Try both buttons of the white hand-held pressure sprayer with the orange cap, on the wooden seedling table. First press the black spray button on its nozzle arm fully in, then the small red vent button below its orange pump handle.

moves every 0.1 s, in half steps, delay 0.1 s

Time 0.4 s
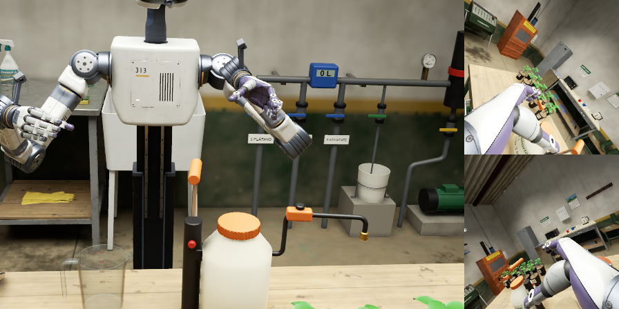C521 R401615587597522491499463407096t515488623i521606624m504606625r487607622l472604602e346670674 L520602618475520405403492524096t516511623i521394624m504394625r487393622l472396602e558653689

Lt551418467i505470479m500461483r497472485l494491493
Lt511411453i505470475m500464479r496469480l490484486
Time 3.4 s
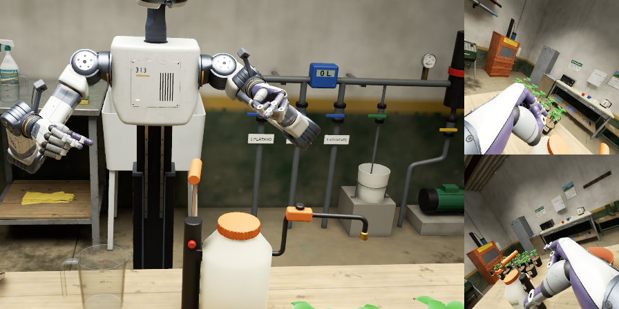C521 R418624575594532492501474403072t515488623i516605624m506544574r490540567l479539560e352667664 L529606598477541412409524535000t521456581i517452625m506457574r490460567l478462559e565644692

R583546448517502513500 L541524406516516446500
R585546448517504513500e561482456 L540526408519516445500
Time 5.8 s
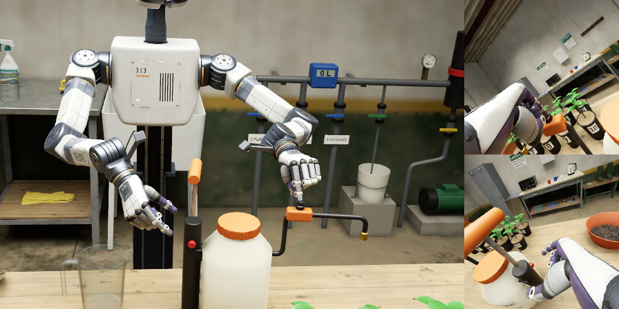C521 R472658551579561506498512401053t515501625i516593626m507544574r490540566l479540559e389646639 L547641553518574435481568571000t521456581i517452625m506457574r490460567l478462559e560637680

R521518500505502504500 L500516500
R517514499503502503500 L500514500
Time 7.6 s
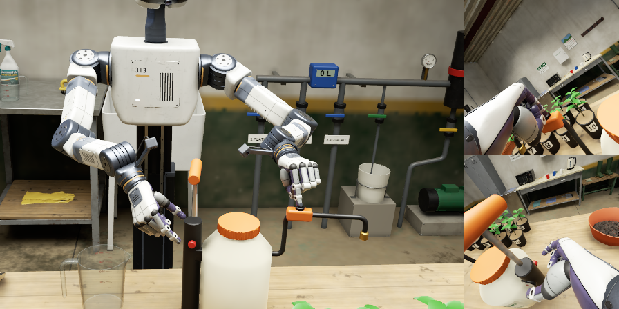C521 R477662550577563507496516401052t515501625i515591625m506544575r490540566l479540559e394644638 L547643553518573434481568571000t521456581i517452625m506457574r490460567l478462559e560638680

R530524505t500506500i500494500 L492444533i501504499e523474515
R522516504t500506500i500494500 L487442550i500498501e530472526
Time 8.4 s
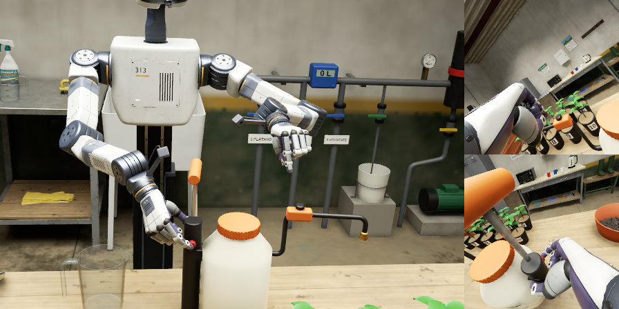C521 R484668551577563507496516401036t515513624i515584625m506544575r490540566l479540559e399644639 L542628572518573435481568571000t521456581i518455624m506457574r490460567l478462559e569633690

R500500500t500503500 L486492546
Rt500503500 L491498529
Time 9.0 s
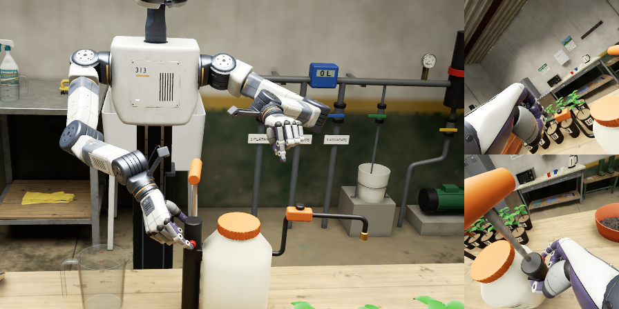C521 R484667551577563507496516401033t515516624i515584625m506544575r490540566l479540559e399644639 L539626582518574435481568571000t521456581i518455624m506457574r490460567l478462559e572632696

Rt501511499i501488500m500500497 Le504490501
Rt501513498i501489499m500500497r500500497
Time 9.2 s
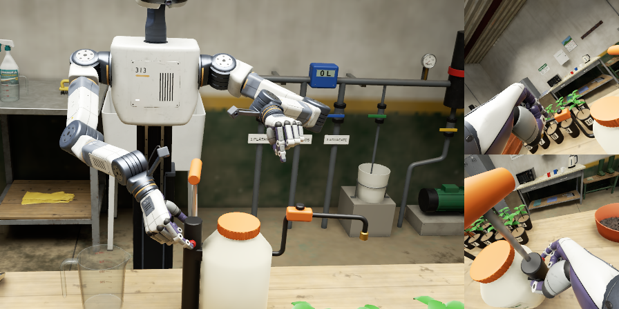C521 R484668551577563507496516401031t515516624i515581625m506544573r490540565l479540558e399644639 L539626582518574435481568571000t521456581i518455624m506457574r490460567l478462559e572632696

Rt501513498m500500497r500500497l501501498
Rt501513498i501490499m500500497l501501498
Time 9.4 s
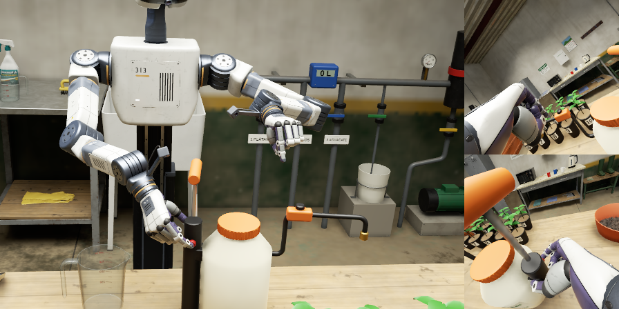C521 R483668551577563507496516401029t515517624i515580625m506544571r490540563l479540556e399644639 L539626582518574435481568571000t521456581i518455624m506457574r490460567l478462559e573630696

Rm500500497r500500497l501501498
Rm500500497r500501497l500500498
Lt500499503i499494502m500500502
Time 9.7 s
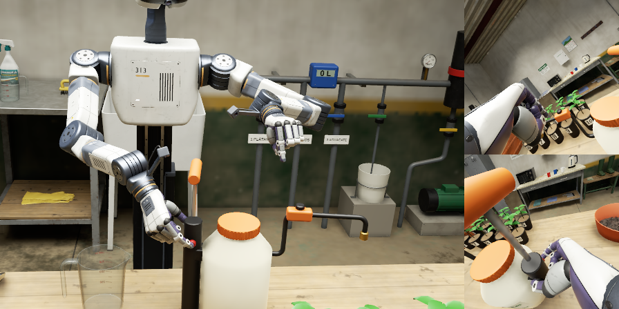C521 R483668551577563507496516401029t515518624i515580625m506544568r490540560l479541554e399644639 L539626582518574435481568571000t521456581i518455624m506457574r490460567l478462559e573630696

Rm500500497r500501497l500500498 Lt499502518i498483504m500499513r500501505l500500502
Lt497520539i500459505m499483537r499497528l501502517
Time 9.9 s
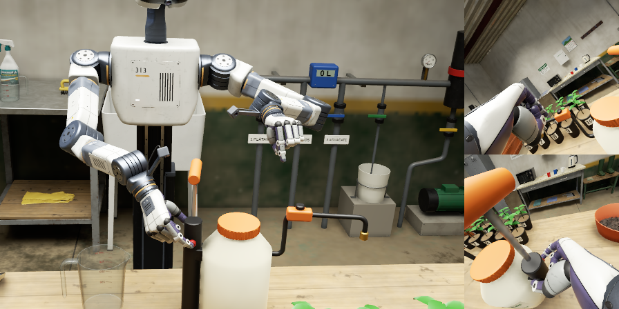C521 R484668551577563507496516401029t515518624i515580625m506544566r490541558l479541553e399644639 L539626582518574435481568571000t521456582i517452625m506457575r490460567l478462559e573630696

Lt495544540i502453501m498459547r498469551l498487541
Rm500501498r500501499l500501499 Lt495552524i504457497m498445535r498441548l494453545
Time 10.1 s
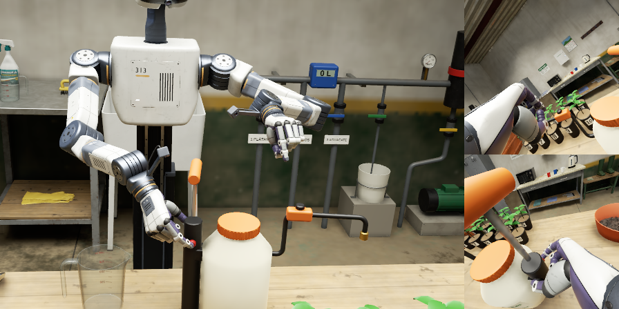C521 R483668551577563507496516401029t515518624i515580625m506544565r490541557l479541552e399644639 L539626582518574435481568571010t519464610i516429629m505451600r489461584l479464570e573630696

Lt498534507i503480497m499457515r499443526l493434524
Lt499517498i503488497m500475502r499461505l495447502
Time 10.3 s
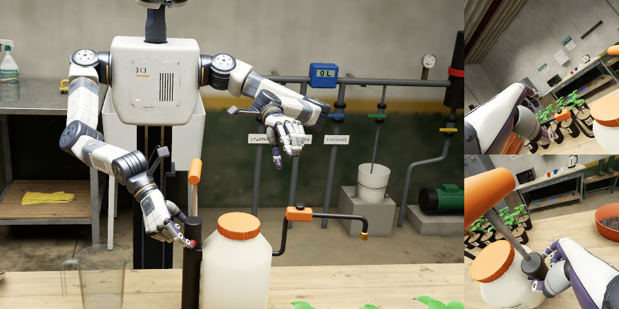C521 R484668551577563507496516401029t515518624i515580625m506544564r490542557l478541551e399644639 L539626582518574435481568571080t515501625i519401626m504412625r488420622l474435608e573630696

Lt500507498m500488500r500484498l500475494
Li501496499r500492499l501493497
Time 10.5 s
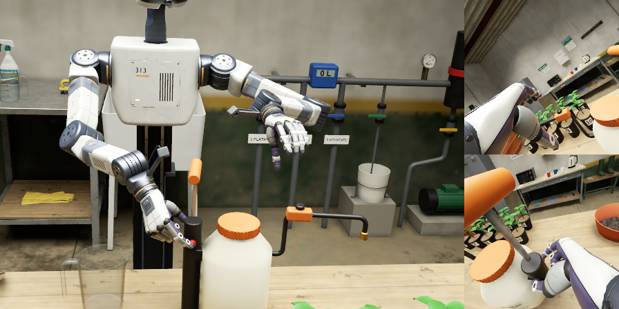C521 R483668551577563507496516401030t515518624i515580625m506545563r490542556l478542551e399644639 L539626582518574435481568571096t515509624i521397625m504398626r488398623l471399604e573630696

Ll501498499
Rt502512498r499501499
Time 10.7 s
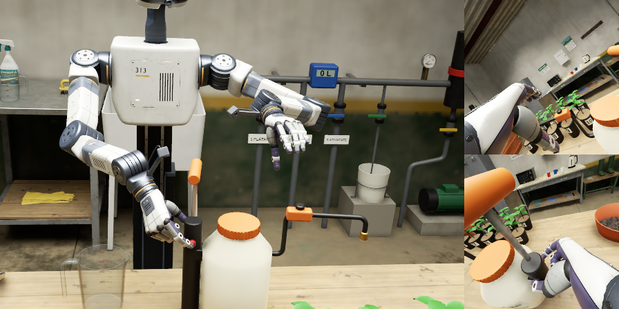C521 R484668551577563507496516401030t515518624i515580625m506545563r490542556l478542551e399644639 L539626582518574435481568571096t515512623i521394624m504394626r488393622l472396602e573630696

Rt501506500i500495500
Rt500499500i500501500r500499500
Rt500498500i500502500r501499500
Rt500496500i500504500
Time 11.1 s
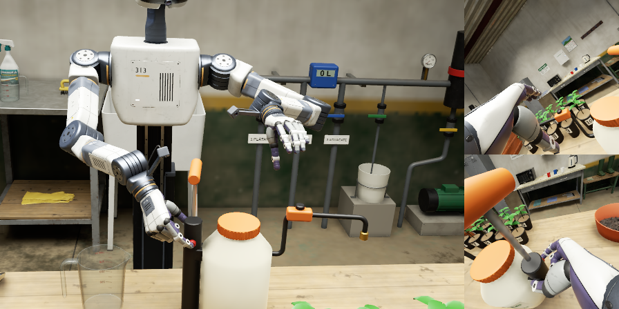C521 R483667551577563507496516401031t515517625i515580626m506545563r490543556l478542551e399644639 L539626582518574435481568571096t515512623i521394624m504394626r488393622l472396602e573630696

Rt500487500i500510500m500499503r500499502l500499502
Rt501473499i501520499m500499507r500499506l501497503
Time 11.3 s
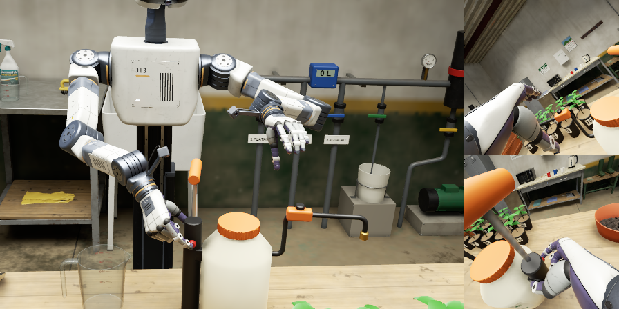C521 R483667551577563507496516401035t514515624i515583625m506545563r491542556l478542551e399644639 L539626582518574435481568571096t515512623i521394624m504394626r488393622l472396602e573630696

Rt501474498i501520498m500498507l501498505
Rt500484498i500513498m500500506l500499503
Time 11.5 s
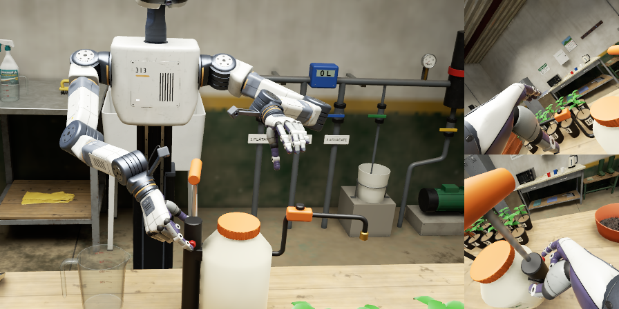C521 R484667551577563507496516401050t514503625i515593626m506544566r490541558l478540553e399644639 L539626582518574435481568571096t515512623i521394624m504394626r488393622l472396602e573630696

Rt500496499m500500505r500500502l500500502
Rr499500502l500500502
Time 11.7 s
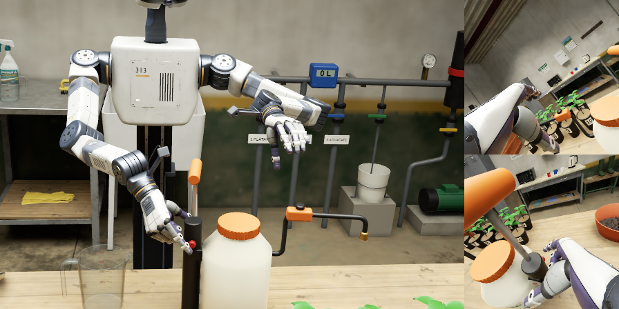C521 R484667551577563507496516401072t515487623i516605624m506543570r491541562l479539556e399644639 L539626582518574435481568571096t515512623i521394624m504394626r488393622l472396602e573630696

hold
Rr500500502
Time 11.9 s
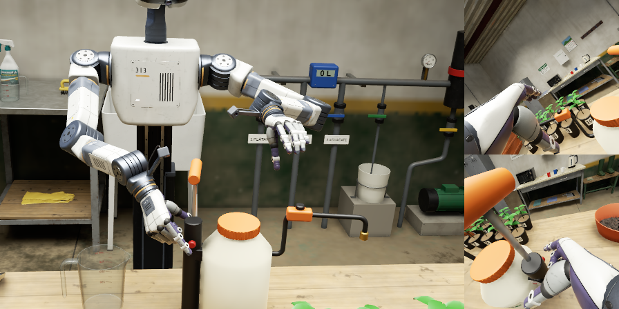C521 R484668551577563507496516401072t515488623i515606624m506543574r490541563l478539557e399644639 L539626582518574435481568571096t515512623i521394624m504394626r488393622l472396602e573630696

Rr500500502l500500502
Rr500500502
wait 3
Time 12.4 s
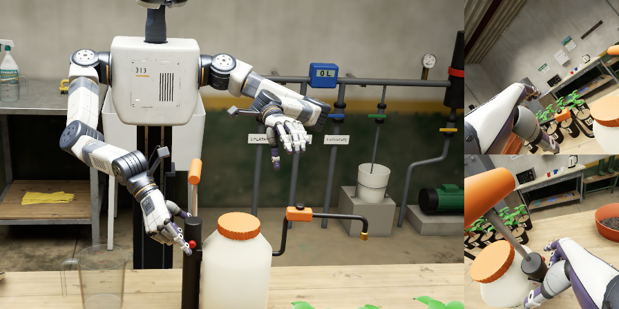C521 R484668551577563507496516401072t515488623i515606624m506543574r490541566l478539559e399644639 L539626582518574435481568571096t515512623i521394624m504394626r488393622l472396602e573630696

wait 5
R487490500
R469474499
R445454502
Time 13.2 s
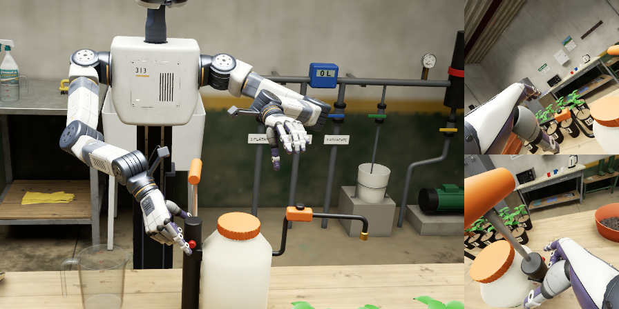C521 R483667551577563507496516401072t515488623i515606624m506543574r490541566l478539559e399644639 L539626582518574435481568571096t515512623i521394624m504394626r488393622l472396602e573630696

R429440508e440506497
R423434519
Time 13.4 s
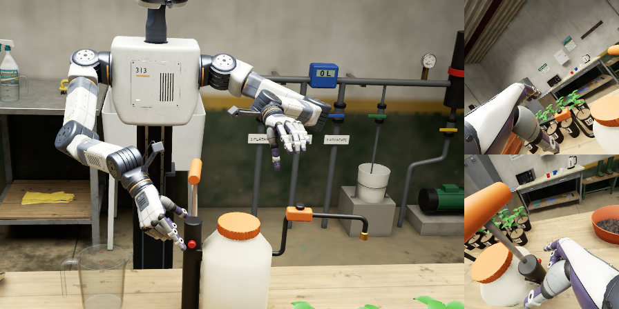C521 R479663551577563507496516401072t515488623i515606624m506543574r490541566l478539559e394644639 L539627582518574435481568571096t515512623i521394624m504394626r488393622l472396602e573630696

R431438527e423500500
R446450534e425494498
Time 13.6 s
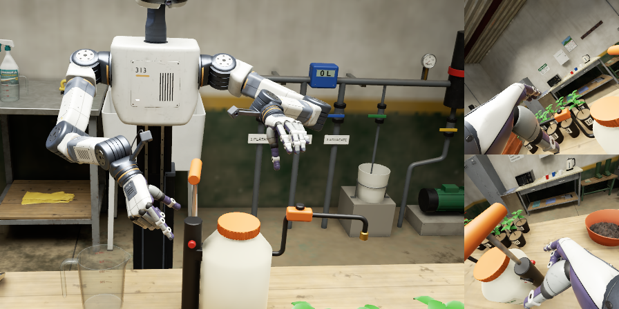C521 R471657553577563507496516401072t515488623i515606624m506543574r490541566l478539559e388645639 L539626582518574435481568571096t515512623i521394624m504394626r488393622l472396602e573630696

R463462533
R478476525
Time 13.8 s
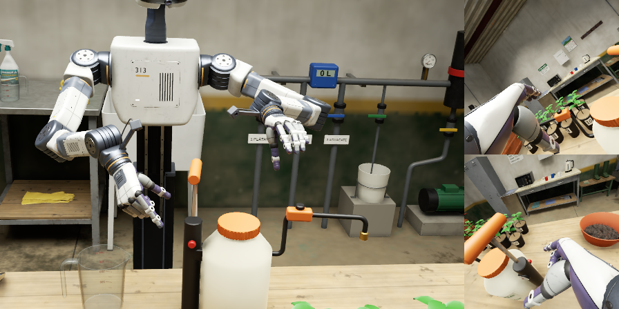C521 R466652556577563507496515401072t515488623i515606624m506543574r490541566l478539559e380645639 L539626582518574435481568571096t515512623i521394624m504394626r488393622l472396602e573630696

hold
R497498503
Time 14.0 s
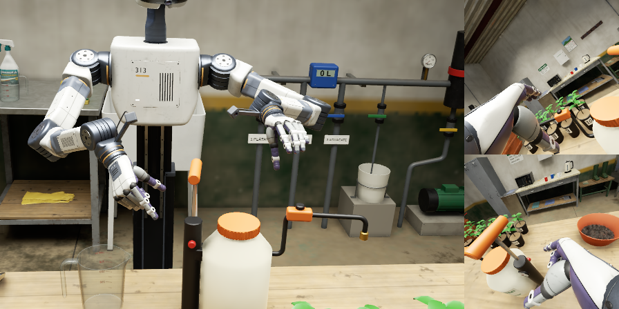C521 R463649558577563507496516401072t515488623i515606624m506543574r490541566l478539559e377645639 L539626582518574435481568571096t515512623i521394624m504394626r488393622l472396602e573630696

hold
hold
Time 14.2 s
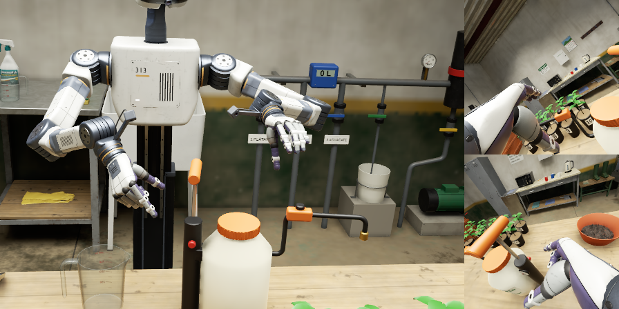C521 R463649559577563507496516401072t515488623i515606624m506543574r490541566l478539559e376645639 L539626582518574435481568571096t515512623i521394624m504394626r488393622l472396602e573630696

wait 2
R499498502
hold
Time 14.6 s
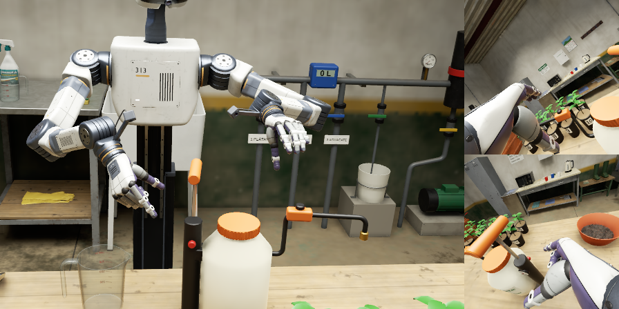C521 R463649559577563507496516401072t515488623i515606624m506543574r490541566l478539559e376645639 L539626582518574435481568571096t515512623i521394624m504394626r488393622l472396602e573630696

R499498502
hold
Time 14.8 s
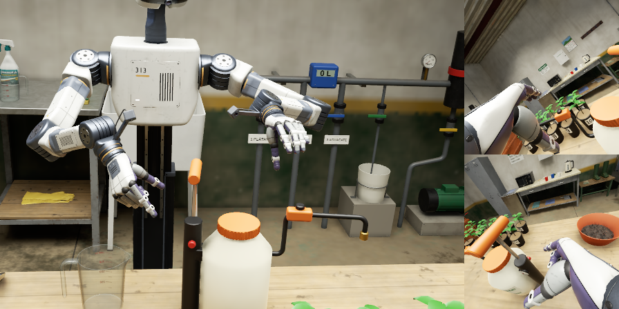C521 R463648559577563507496516401072t515488623i515606624m506543574r490541566l478539559e376645639 L539626582518574435481568571096t515512623i521394624m504394626r488393622l472396602e573630696

hold
hold
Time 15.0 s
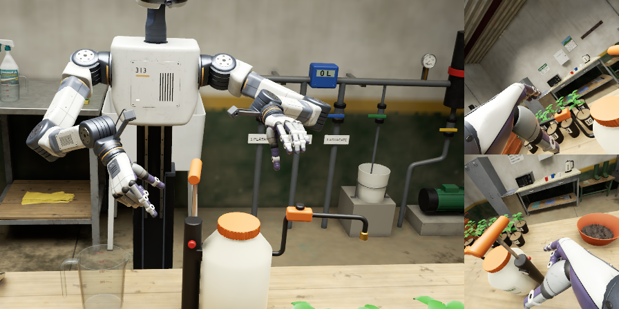C521 R462648559577563507496516401072t515488623i515606624m506543574r490541566l478539559e376645639 L539626582518574435481568571096t515512623i521394624m504394626r488393622l472396602e573630696

hold
hold
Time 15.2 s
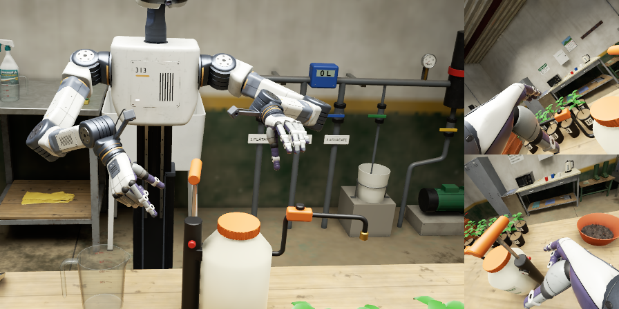C521 R462648559577563507496516401072t515488623i515606624m506543574r490541566l478539559e376645639 L539626582518574435481568571096t515512623i521394624m504394626r488393622l472396602e573630696

hold
hold
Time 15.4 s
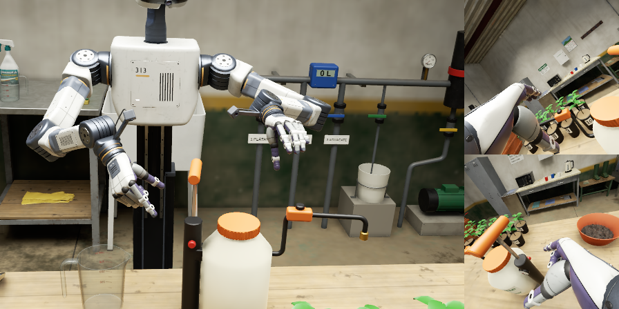C521 R462648559577563507496516401072t515488623i515606624m506543574r490541566l478539559e376645639 L539626582518574435481568571096t515512623i521394624m504394626r488393622l472396602e573630696

hold
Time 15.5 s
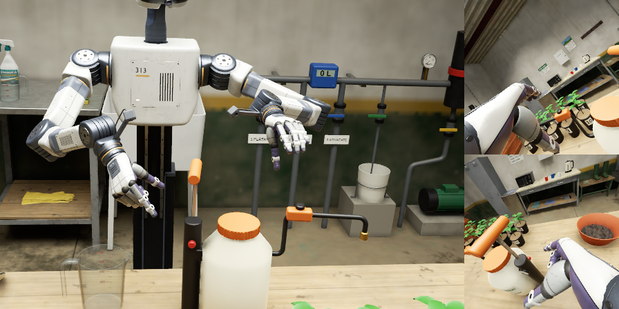C521 R462648559577563507496516401072t515488623i515606624m506543574r490541566l478539559e376645639 L539626582518574435481568571096t515512623i521394624m504394626r488393622l472396602e573630696

hold
hold
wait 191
done
